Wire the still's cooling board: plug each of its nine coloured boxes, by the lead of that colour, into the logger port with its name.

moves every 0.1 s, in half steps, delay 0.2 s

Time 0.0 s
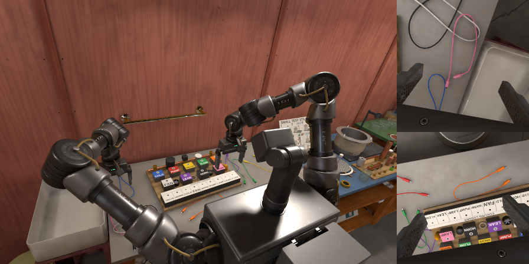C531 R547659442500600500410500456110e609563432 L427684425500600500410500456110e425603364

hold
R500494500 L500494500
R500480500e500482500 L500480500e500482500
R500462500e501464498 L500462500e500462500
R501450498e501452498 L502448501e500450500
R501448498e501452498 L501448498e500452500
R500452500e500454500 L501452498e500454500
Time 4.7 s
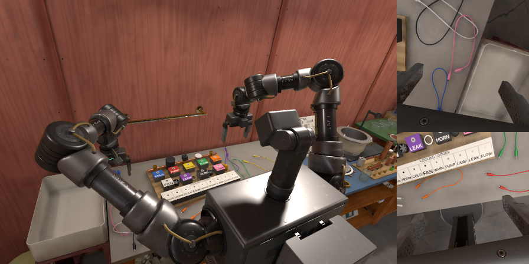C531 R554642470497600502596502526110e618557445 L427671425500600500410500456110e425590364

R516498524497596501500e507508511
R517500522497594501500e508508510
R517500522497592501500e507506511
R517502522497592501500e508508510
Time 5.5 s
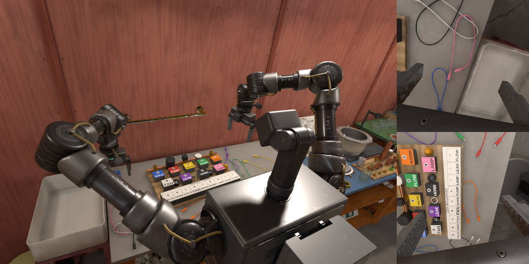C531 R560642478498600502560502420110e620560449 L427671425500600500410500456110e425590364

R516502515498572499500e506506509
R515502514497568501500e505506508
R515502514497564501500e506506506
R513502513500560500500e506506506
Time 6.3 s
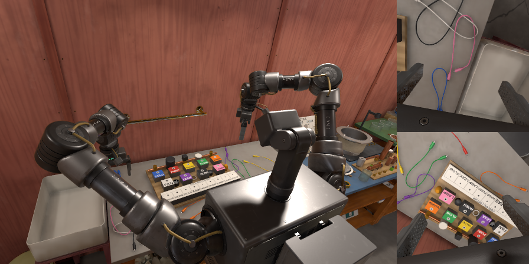C531 R566642484499600501471501404110e623562453 L427671425500600500410500456110e425590364

R507502507500534500500e503504502
R507500504500528500500
R507500504500522500500
R505500503500518500500
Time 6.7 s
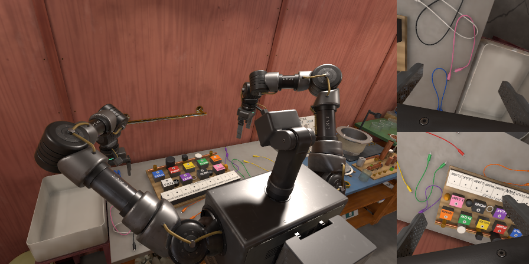C531 R568643486500600500445500416110e624563453 L427671425500600500410500456110e425590364

R503500502500512500500
hold
R500500500
hold
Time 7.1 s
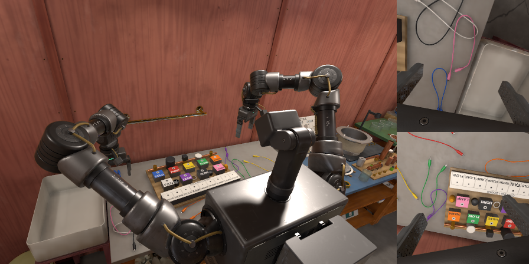C531 R569643487500600500435500424110e624563454 L427671425500600500410500456110e425590364

hold
L530486509498500499500
L558472520497502498500
L585458530494502498500e540464542
L595454534494502498500e556450547
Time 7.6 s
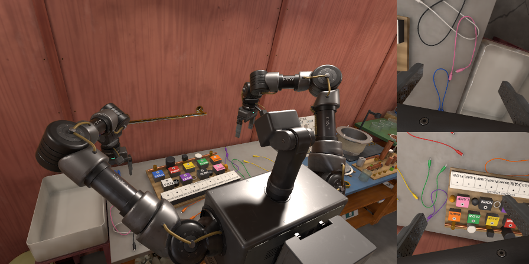C531 R568643487500600500434500424110e624564454 L430670426500600500410500456110e426589365

L599452534492502497500e564446548
L600452532493504496500e563456547
L597452533493502496500e560466547
L597452533493502496500e564468548
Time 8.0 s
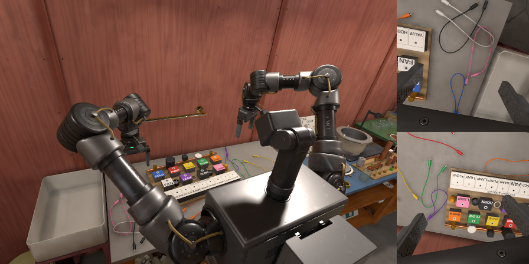C531 R569643487500600500435500424110e624563454 L448661432502600495409499458110e435581373

L597454533493502496500e577458544
L599454534493504496500e583460541
L596454532495502497500e581468540
L591456532495502497500
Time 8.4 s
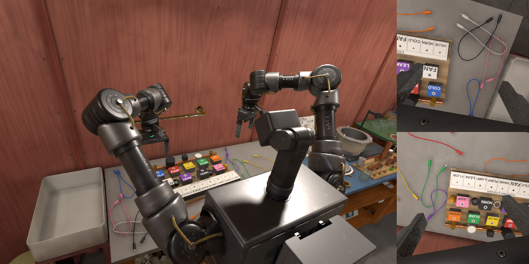C531 R568643487500600500435500424110e624563454 L469651439504599490409500460110e453571384

L576462526495502497500
L557472519
L531484510
hold
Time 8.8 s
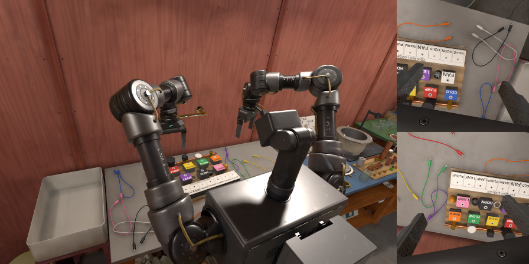C531 R569643487500600500435500424110e624564454 L485643445505599487408500461110e466568391

L500500500
hold
hold
hold
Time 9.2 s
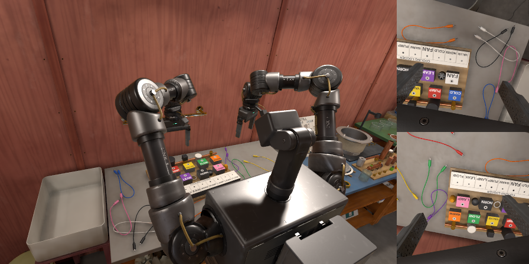C531 R569643487500600500435500424110e624564454 L486642445506599487408500461110e467568391

R529516514502500501480e530518519
R557534529502498504500
R584550543503494507500e587550538
R593554551505494508500e592556534
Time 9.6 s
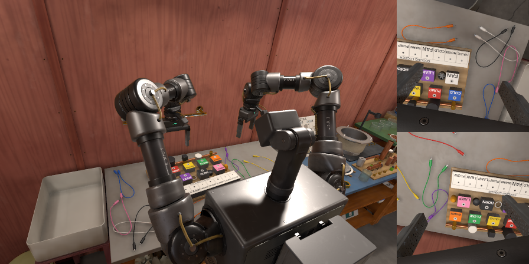C531 R571644488500600501435500424102e626564455 L486643445506599487408500461110e467568391

R597558552506494506500
R594556550506494506500
R591554548506492506500
R589554549506494506500e581564511
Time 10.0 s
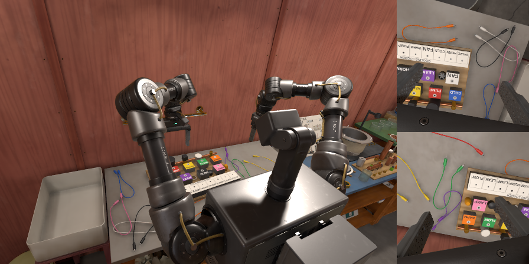C531 R589655498495600503438499422090e643575462 L486643446506599487408500461110e467568392

R590554557506494506500
R588554563506494506500e562568511
R589552561506494506500e558564506
R590554552506494506500e558566501
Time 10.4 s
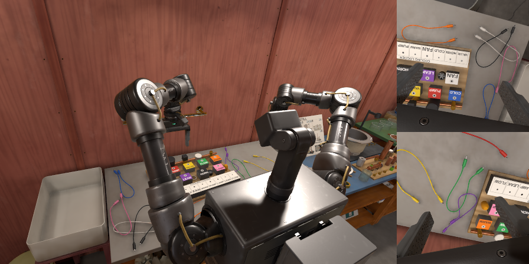C531 R607666508490599506442499419090e659587464 L486643445506599487408500461110e467568391

R590560540506494506500e564572496
R588570532506494506500e562576492
R577582527504496505500e553580495
R564594526505496503500e538580500
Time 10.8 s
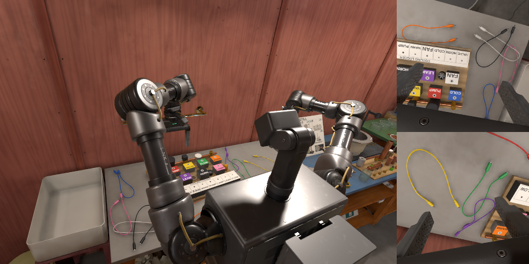C531 R624677518485598509445499416090e671600464 L486643445506599487408500461110e467568391

R544604521503498502500e526576504
R531608515503498502500e518574505
R520590510e511558505
R515568507e504542505
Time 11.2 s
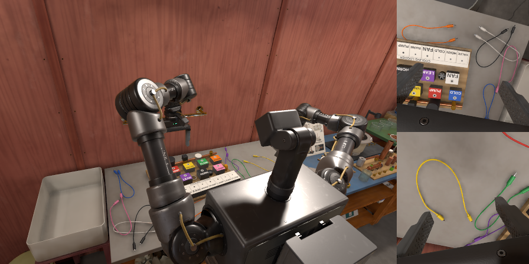C531 R636696523482598510447499415090e679615464 L486643445506599487408500461110e467568391

R508538503
hold
hold
hold
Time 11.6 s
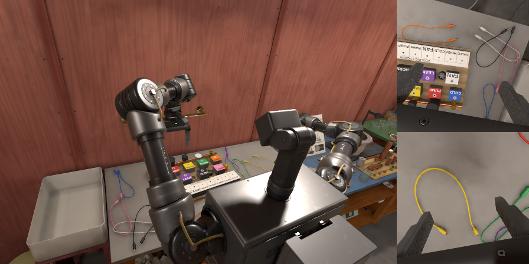C531 R639708524482598511448500415090e680624465 L486643445506599487408500461110e467568391

hold
R481522512505496508460
R462546523509492515460
R446568532511490521460
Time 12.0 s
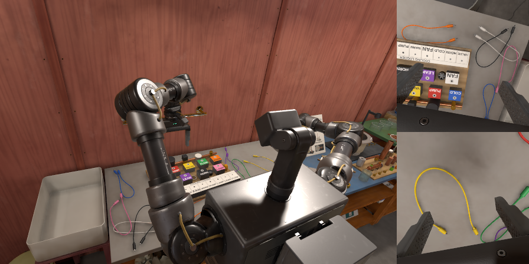C531 R638708524482598511448500415090e681624465 L486643445506599487408500461110e467568392

R443574535511488524460
R451580528512490519460
R468578517509494513465
R483564508505498508500
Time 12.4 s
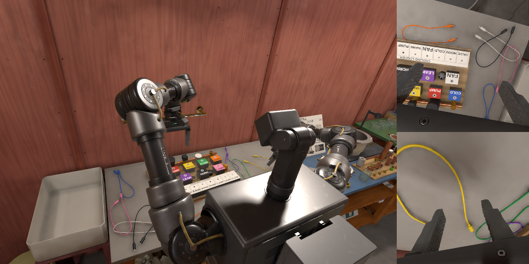C531 R628723531467593517454500411045e677632468 L486643445506599487408500461110e467568391

R493548503
R498528499
hold
hold
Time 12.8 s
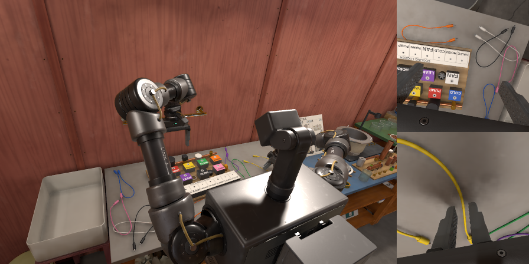C531 R626734532463591518455500411018e675638470 L486643445506599487408500461110e467568391

R500498500
hold
R500502500
R500506500
R500510500
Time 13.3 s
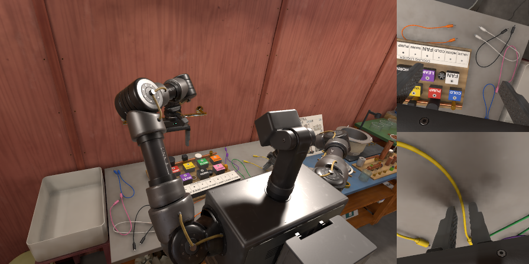C531 R625734532463591518455500411018e675638470 L486643445506599487408500461110e467568392

R500512500
R501514498
R500500500
hold
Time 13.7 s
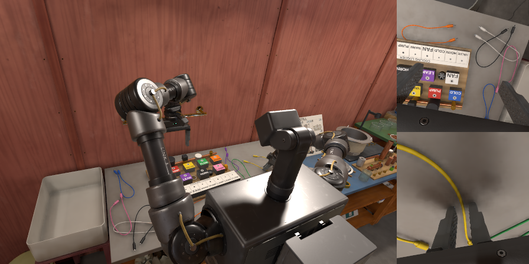C531 R625735532463591518455500411018e674639470 L486642445506599487408500461110e467568392

R500500500
hold
hold
hold
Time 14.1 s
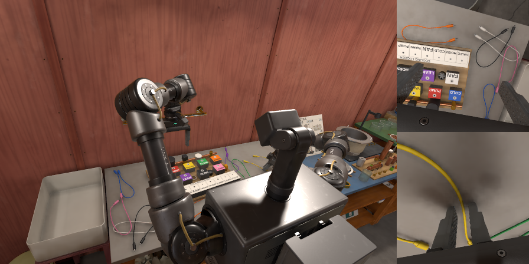C531 R625735532463591518455500411018e674639470 L486643445506599487408500461110e467568392

R500500500500500500482
hold
hold
hold
hold
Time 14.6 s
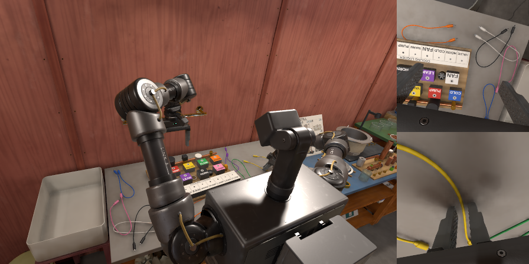C531 R625735532463591518455500411010e674639470 L486643445506599487408500461110e467568392

hold
R498482503502500501500
R496462507502500504500
R493444515503500507500
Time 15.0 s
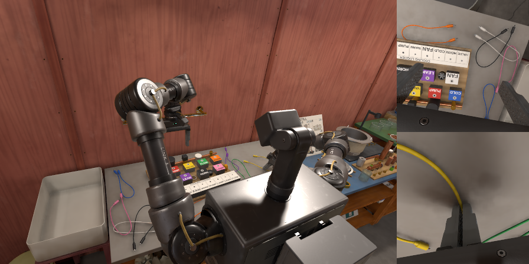C531 R625735532463591518455500411003e675639470 L486643445506599487408500461110e467568392

R492440516503500507500
R489438521504500509500
R486432526505500510500
R483418534506500513500
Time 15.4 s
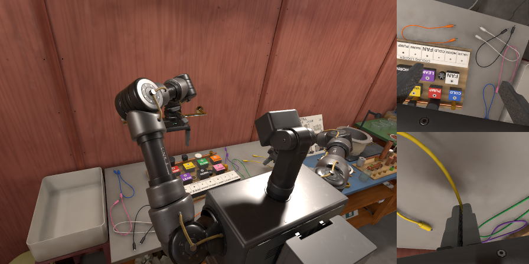C531 R624725534460589520455500411003e676636469 L486642445506599487408500461110e467568392

R482402540508500514500
R480390547508500517500e497462501
R479388548510500518500
R477386552512500519500
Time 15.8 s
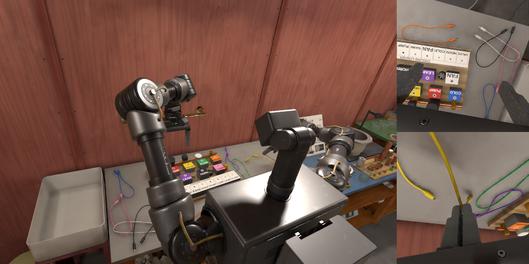C531 R621708541452584524455500411003e677632468 L486643445506599487408500461110e467568392

R474386552511500521500
R476384549511500521500
R479384544509500520500
R478382536510500518500
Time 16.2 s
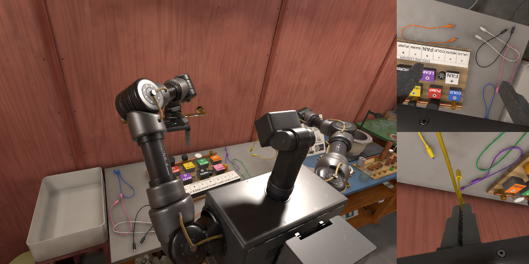C531 R617686551441575529455500411003e675626469 L486642445506599487408500461110e467568391

R471382527509500515500
R465384518507500511500e481456504
R460388510505502510500e479452503
R458390502505502508500
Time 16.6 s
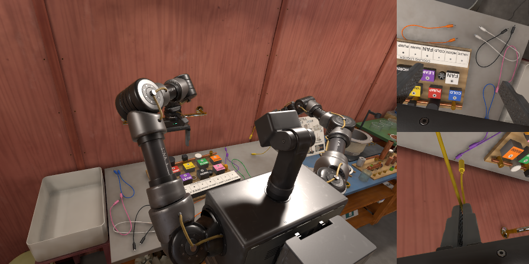C531 R612663558433566534455500411003e672620470 L486643445506599487408500461110e467568391

R457390494503502507500
R451394483
R443398474499502502500
R430412465498502499500
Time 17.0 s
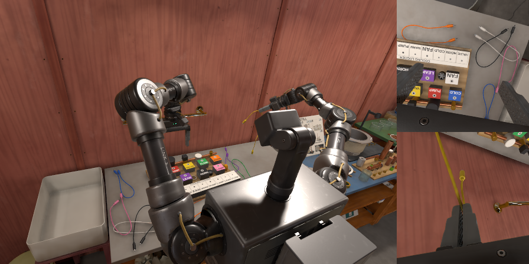C531 R604642558430562536454500411003e668611471 L486643445506599487408500461110e467568392

R421426460498502496500
R415440456499502494500e468454499
R418448458499504494500
R444468472
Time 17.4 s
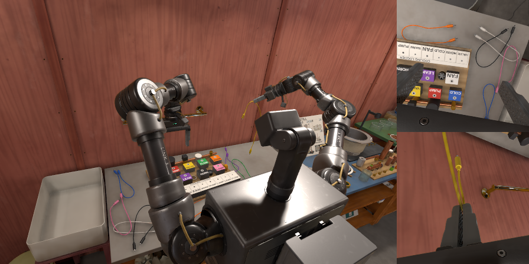C531 R588624550432564536453500412003e661600470 L486643445506599487408500461110e467568392

R475486487
hold
hold
hold
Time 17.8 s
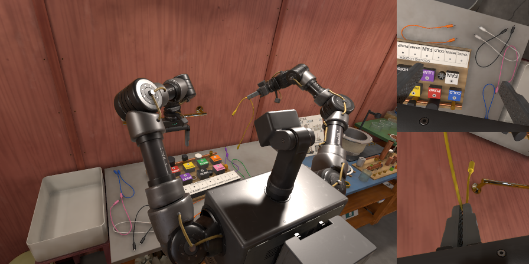C531 R581620546434565537451501413003e658596470 L486643445506599487408500461110e467568392

hold
hold
R497498498 L497500498
hold
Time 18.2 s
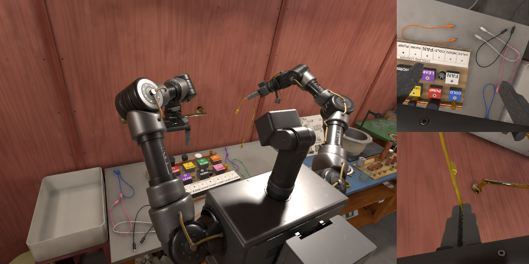C531 R581620547433565537451500413003e658597470 L486643445506599487408500461110e467568392

hold
hold
hold
R463484479498500499500
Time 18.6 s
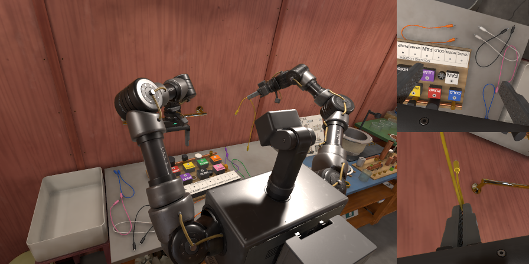C531 R581620547433565537451500413003e658597470 L486643445506599487408500461110e467568391

R426472460498502496500 L502504501502502501500
R398468448497502493500 L504524512507510500500
R390476445497504493500e439464504 L506548525514522500500
R389486444496502495500e436466504 L509568539519530500500
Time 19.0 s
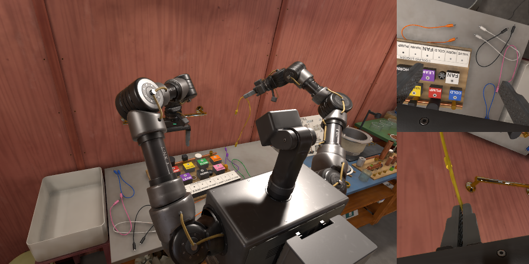C531 R570616541435567537451500413003e652593471 L487644446505599488407500463110e466568392

R389492444496502495500e430468503 L513578546521534501500
R392494446496502495500e425470502 L517580548523536501500
R393494444496504495500 L518580547523536501500
R390492442498504496500 L516580546525536502500
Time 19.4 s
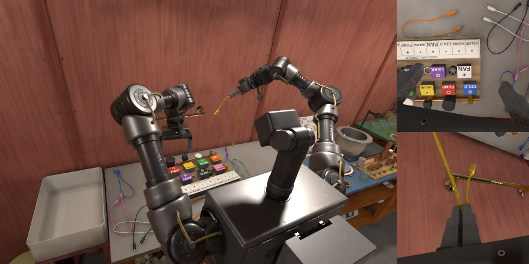C531 R551614531438570536449500414003e643588471 L488656453503600498402503481110e462574395

R388492441498502496500 L516580546525536502500
R390494445499502494500 L516578546524536499500e484546525
R392494446496502495500 L518578549523536501500e487548528
R400494449498502496500 L520576558523534501500e498552534
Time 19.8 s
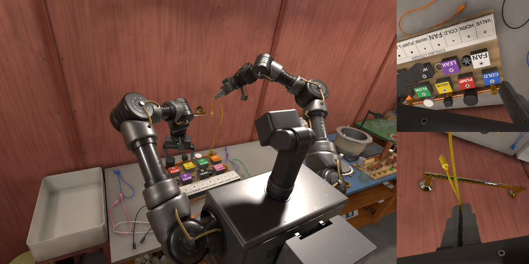C531 R529613520441572536447500415003e626583471 L492672462504599514400503506110e459582400

R409494452498502496500 L526570571521530501500e509556541
R425494462499502497500 L530550587516522501500e535550550
R439496469499502497500 L534526597509512501500e555540551
R449496475498502499500 L530508587e559530545
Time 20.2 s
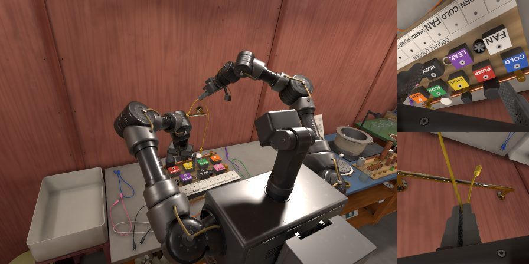C531 R510612511444575536446500416003e607578467 L496686474508596526404501528110e458593407

R454496476498502499500 L525500570e553524536
R462496478 L516496553e543516525
R468498480499500497500 L513498544e541514521
R481498488 L514500542
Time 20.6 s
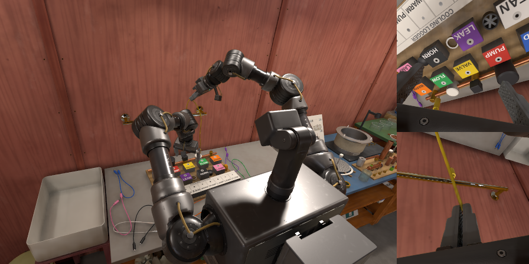C531 R500611506446576536445500417003e594577462 L501688490509596527405500531110e469599416

L516500543
L516500543
L515498540
L509498527
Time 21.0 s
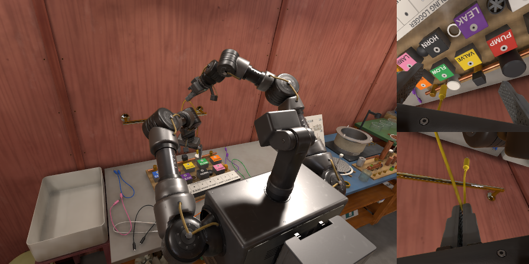C531 R496611504446577536445500417003e589576460 L504688498509596528405500531110e477603421

hold
hold
hold
hold
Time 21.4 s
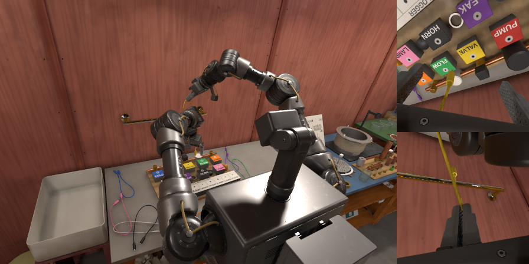C531 R497611504446577535445500417003e589576460 L505688503509596528405500531110e483606423

hold
hold
R502500501 L502500501
R502500501
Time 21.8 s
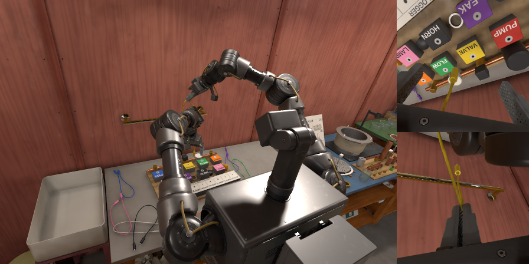C531 R497611504446577535445500416003e589576460 L505688503509596528405500531110e483606423

hold
hold
hold
hold
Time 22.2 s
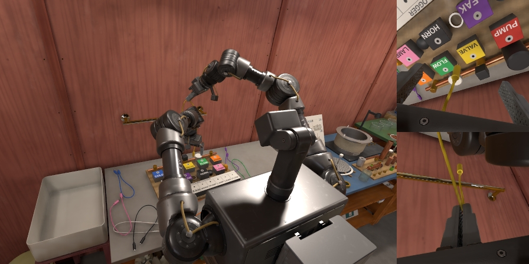C531 R497611504446577535445500416003e590576460 L506688503509596528405500531110e483606423

hold
hold
hold
hold
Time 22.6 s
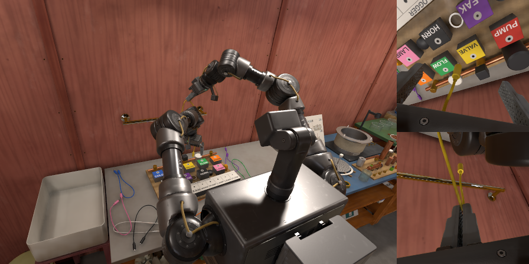C531 R497611504446577535445500416003e590576460 L506688503509596528405500531110e483606423

hold
L506508506509500496460
L512516515520500494460
L514522519527500491460
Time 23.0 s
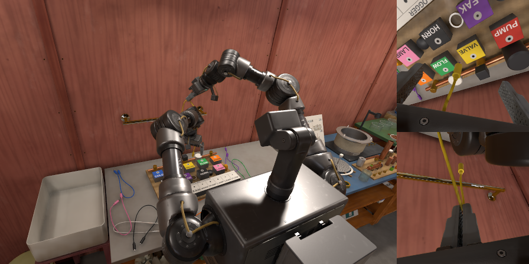C531 R497611504446577535445500416003e590576460 L506688503509595529405500531110e482606423

L514522519527500491460
L514520516524500492463
L513514513519500493500
L509508508512500496500
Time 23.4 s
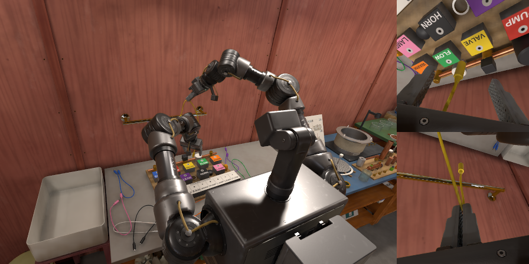C531 R497611504446577535445500416003e590576460 L508692507514589544405500531072e475609422

hold
hold
hold
hold
